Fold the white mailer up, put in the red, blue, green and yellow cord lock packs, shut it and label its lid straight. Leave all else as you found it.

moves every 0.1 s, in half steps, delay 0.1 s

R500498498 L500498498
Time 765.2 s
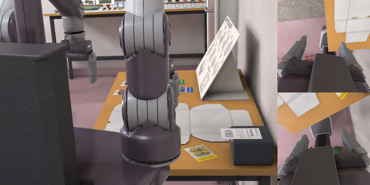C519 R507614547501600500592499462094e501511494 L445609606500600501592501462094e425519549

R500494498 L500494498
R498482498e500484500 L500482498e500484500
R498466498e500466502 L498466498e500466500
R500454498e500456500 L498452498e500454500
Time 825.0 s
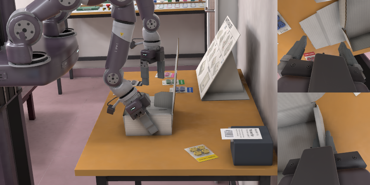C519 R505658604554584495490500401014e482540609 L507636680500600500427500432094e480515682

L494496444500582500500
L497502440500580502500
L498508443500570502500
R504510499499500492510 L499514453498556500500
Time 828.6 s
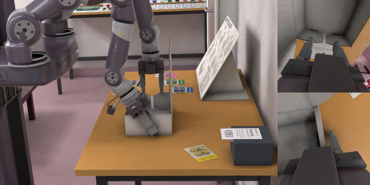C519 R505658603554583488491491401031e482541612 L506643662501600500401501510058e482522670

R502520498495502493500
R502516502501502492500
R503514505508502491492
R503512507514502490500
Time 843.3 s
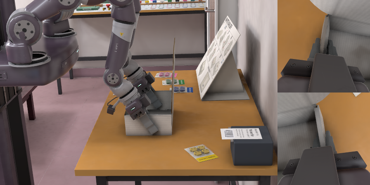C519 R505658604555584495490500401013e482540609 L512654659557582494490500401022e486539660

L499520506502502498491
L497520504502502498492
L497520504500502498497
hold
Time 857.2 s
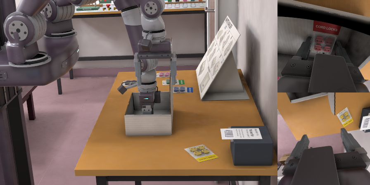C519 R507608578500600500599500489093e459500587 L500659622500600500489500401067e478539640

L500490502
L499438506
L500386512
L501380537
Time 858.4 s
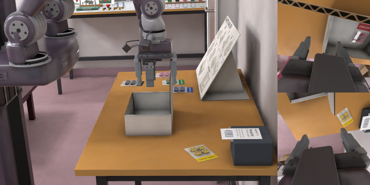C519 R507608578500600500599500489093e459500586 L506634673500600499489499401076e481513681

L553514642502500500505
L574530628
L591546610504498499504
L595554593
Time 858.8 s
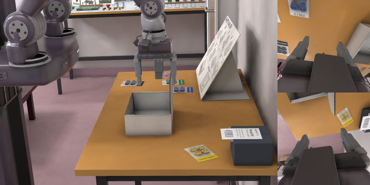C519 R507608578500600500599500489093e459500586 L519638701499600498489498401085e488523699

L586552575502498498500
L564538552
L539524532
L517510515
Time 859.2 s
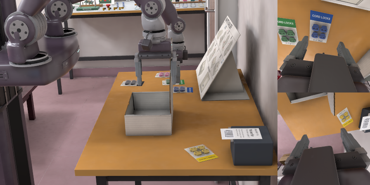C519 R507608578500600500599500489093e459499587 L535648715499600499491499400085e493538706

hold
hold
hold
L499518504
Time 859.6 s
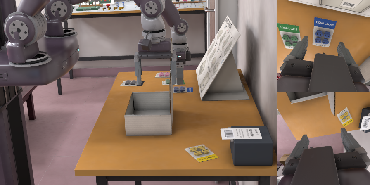C519 R507608578500600500599500489093e459500587 L537649716500600500491500400085e493539706

L499538508
L497544506
L496538501500500498494
L496526499
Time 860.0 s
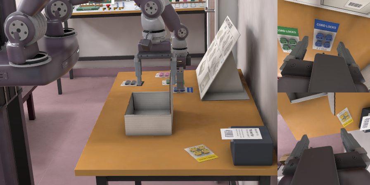C519 R507608578500600500599500489093e459500587 L537656717500600500491500400084e495546707

L498514500
hold
hold
L498498500500500500475
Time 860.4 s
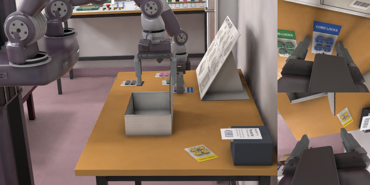C519 R507608578500600500599500489093e459500587 L537659717500600500490500400079e495548708

hold
hold
hold
L498496500
L498490500
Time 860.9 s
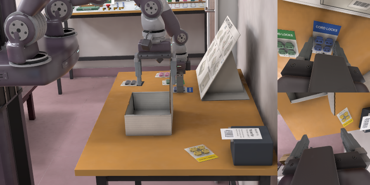C519 R507608578500600500599500489093e459500587 L537660717500600500490500400057e495548708

L498480500
L498462498
L498450498
L498464500
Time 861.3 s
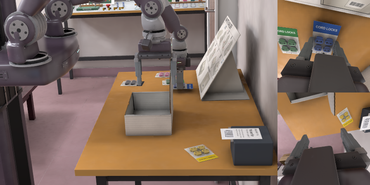C519 R507608578500600500599500489093e459500587 L537654717500600500491500400057e494544707

L498486500
hold
hold
L458468466
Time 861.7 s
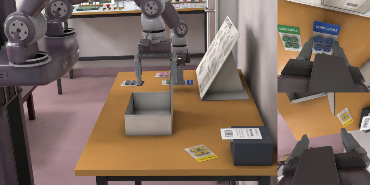C519 R507608578500600500599500489093e459500587 L537651717500600500491500400057e494541707

L415436431
L396424412
L395430405
L410448394500502502500
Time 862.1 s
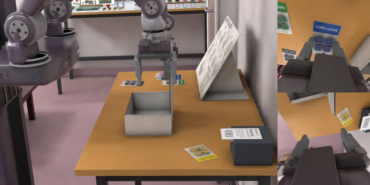C519 R507608578500600500599500489093e459500587 L520640703501600500490500400057e488524700

L426466383
L445484368
L462494355
L473500347
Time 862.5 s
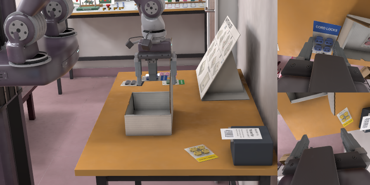C519 R507608578500600500599500489093e459500587 L507634677501600501490501401057e480513683

L481506348
L487530372
L489558404
L492586444
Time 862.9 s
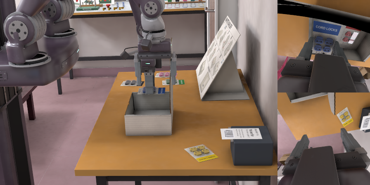C519 R507608577500600500599500489093e459500587 L503640646500600501490501401057e478520659

L495598475498500500500
L497582493
L498552500
L496528501
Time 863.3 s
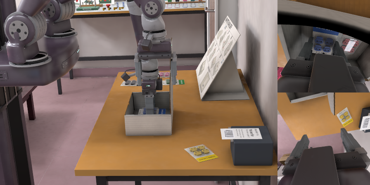C519 R507608578500600500599500489093e459500587 L503657643500600501490501401057e483534654

L498516502
L498508500
L500504500500500500509
hold
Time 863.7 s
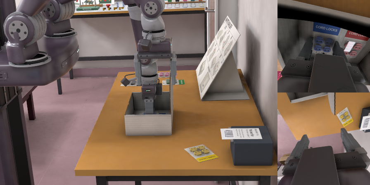C519 R507608578500600500599500489093e459500587 L503659643500600500490500401064e484536653

hold
hold
L498492502
L499442504
L500390510
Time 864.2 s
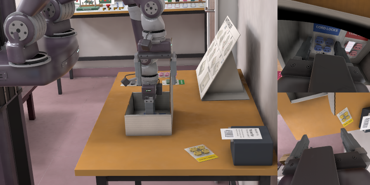C519 R507608578500600500599500489093e459500587 L503659643500600500490500401066e483536653

L501382537500500500503
L504406568500500500506
L511442606
L514474635502500502503
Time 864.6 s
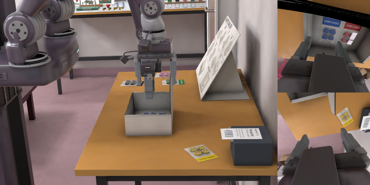C519 R507608578500600500599500489093e459500586 L504636653501600500489500401072e477515667

L515494651
L515502659
L513510659502498500500
L514518657502496500500
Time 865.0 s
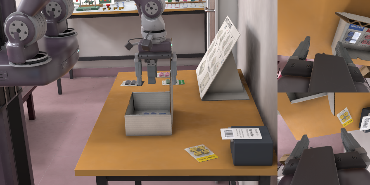C519 R507608578500600500599500489093e459500586 L507635680500600499489499401075e480514683

L523524653502496498500
L535530651502496498506
L551534644502496498500
L563536634502494498504
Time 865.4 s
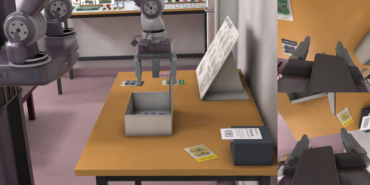C519 R507608578500600500599500489093e459500586 L514641716500600499492499400081e484524711

L567534620
L564532605504496499500
L547522576
L528512546502498498500
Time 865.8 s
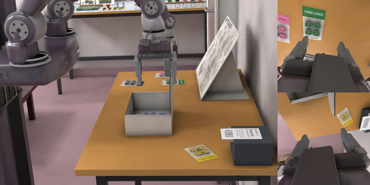C519 R507608578500600500599500489093e459500587 L528648740499600499495499400085e487539722

L512504521
hold
hold
hold
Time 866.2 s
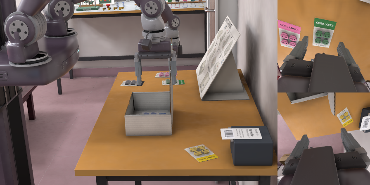C519 R507608578500600500599500489093e459500587 L531649744500600500496500400085e487542723

L498518502
L495538505
L495544505
L498536502502500500494
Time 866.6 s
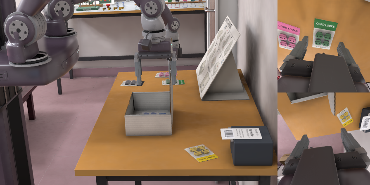C519 R507608578500600500599500489093e459500587 L530654745500600500496500400085e488547725

L498524500
L498512498500500498500
L498504498
hold
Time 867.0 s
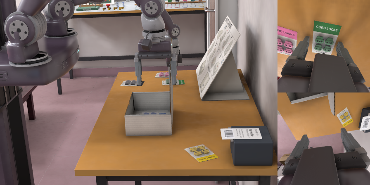C519 R507608578500600500599500489093e459500587 L530659745500600500496500400079e489551725

hold
L498498500500500500475
hold
hold
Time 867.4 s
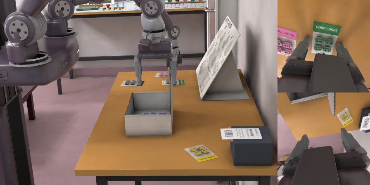C519 R507608578500600500599500489093e459500587 L530659745500600500496500400068e489551725

hold
L498496498
L498490498
L498480500
L498462500
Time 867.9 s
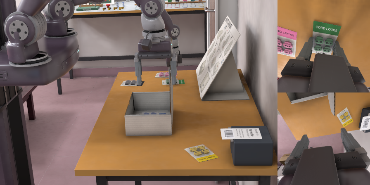C519 R507608578500600500599500489093e459500587 L530658745500600500496500400057e489549725

L498450500
L498462498
hold
hold
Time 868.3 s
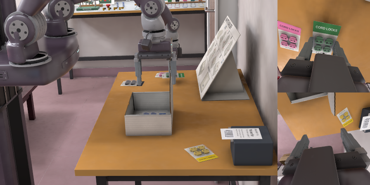C519 R507608578500600500599500489093e459500587 L530651745500600500496500400057e488544724

hold
L468480453500502500500
L438460405498504500500
Re502504500 L425450380e488402443
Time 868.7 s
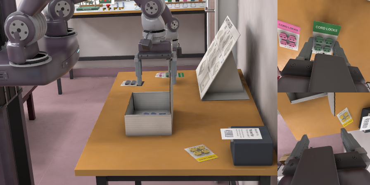C519 R507608578500600500599500489093e459500587 L526649739500600500495500400057e486535719

L425452378498504500500
L435458376500504502500
L448462372500504502500
L462468367498504502500
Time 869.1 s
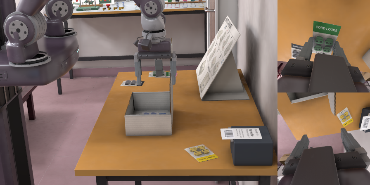C519 R507608578500600500599500489093e459500587 L514641716501600500493500400057e484521708

L473472361498504502500
L480478358
L482482356497502504500
L482488358
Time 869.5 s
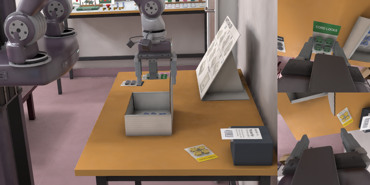C519 R507608578500600500599500489093e459500587 L507635684501600500490500400057e481513683

L483494361498502502500
L483498359
L484498355
L484500355
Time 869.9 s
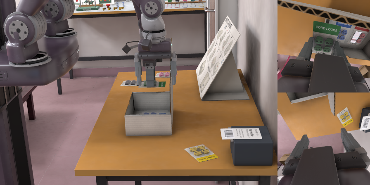C519 R507608578500600500599500489093e459500587 L504634654500600500489500401057e476514663

L483506361
L485528381
L488552410
L491576448
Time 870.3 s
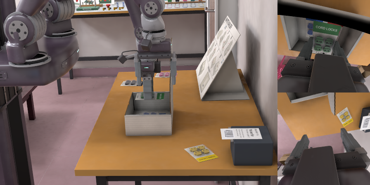C519 R507608577500600500599500489093e459500587 L501638627500600500489500401057e473523647

L495588475
L497572493498500500500
L498546500
L498526502
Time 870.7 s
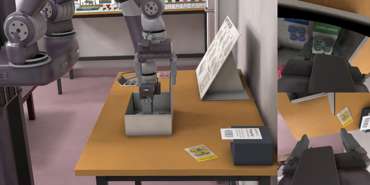C519 R507608578500600500599500489093e459500587 L500653622499600500489500401057e476536642

L498516502
L498508502
L500504502500500500510
hold
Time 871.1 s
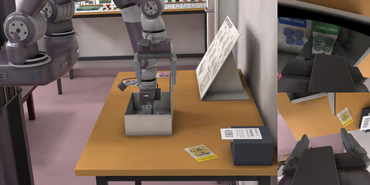C519 R507608578500600500599500489093e459500587 L500656622499600500489499401057e477537642

hold
hold
L500492502498500500500
L499444506
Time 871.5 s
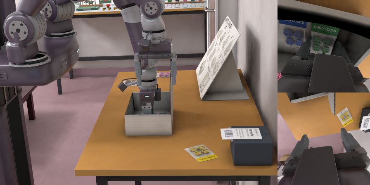C519 R507608578500600500599500489093e459500587 L500657622499600500489500401067e477538641

L501394514498500498491
L503386541497500495500
L505408574495500493483
L511438608494500487500
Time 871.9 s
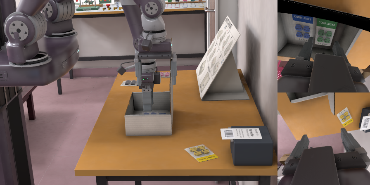C519 R507608577500600500599500489093e459500587 L501638627502600497489498401046e472518651

L518460632493500480485
Re502504500 L523472639492500468500e506456589
L529476629492500456484e505468584
L536476612493500440500e509488575
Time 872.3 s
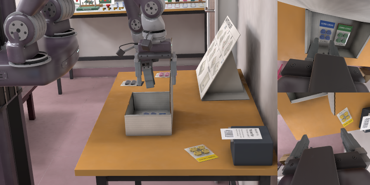C519 R507608578500600500599500489093e459500587 L505630650517598492489494401030e472509665

L547474608495498426492e522516567
L548472594504500423500
L546474582507508428495
L546480559494532442500
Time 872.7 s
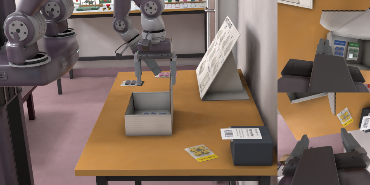C519 R507608578500600500599500489093e459500587 L514625672560579487485495401003e476511680

L544484539480560456500
L539484530476576465500
L532484526479580470500
L525488517482582474500
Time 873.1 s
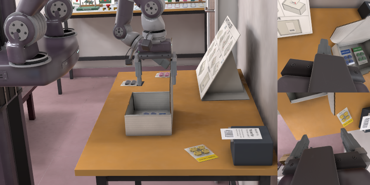C519 R507608578500600500599500489093e459500587 L525622682570550449443496418000e482526714

L521492506485584481500
L520496491488584488500
L518498481491582492500
L517500477494576497500
